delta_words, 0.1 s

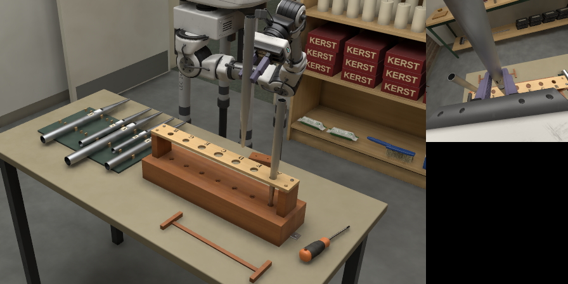R 98 533 1228, -52 53 -67, -79 -1 61, 24. Base. Camera 933, 1 51 86, 100 -1 0

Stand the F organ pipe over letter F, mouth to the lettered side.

R right 21 down 4 near 50 tipnear 1 close 6 B500500500
